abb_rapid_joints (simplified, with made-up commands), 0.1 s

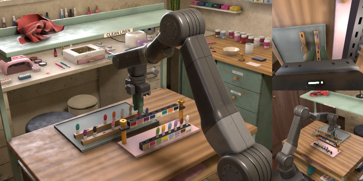R joints -17 44 67 0 69 90, 635 107 80, 0 0 -100, -96 -29 0, 19. Torso joints 406. Base. Camera -573 523 706, 87 -29 -39, -33 -94 -3
MoveAbsJ [-17.0,43.8,67.4,-0.2,68.6,90.2], v10, fine, tool0;
g_MoveTo 19.3;
Set_torso [405.8];
Set_base [0.0,0.0,0.0];

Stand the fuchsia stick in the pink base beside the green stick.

MoveAbsJ [-17.0,45.1,68.4,-0.2,66.3,90.2], v100, fine, tool0;
Set_base [-0.1,0.0,0.0];
